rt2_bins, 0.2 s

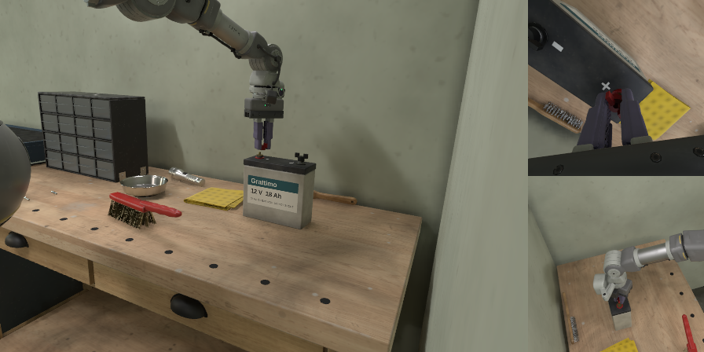R 678 -235 207, 0 0 -100, -76 65 0, 16. Camera -187 -679 375, 86 43 -26, 46 -89 4

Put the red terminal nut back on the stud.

0 130 133 127 128 128 119 255
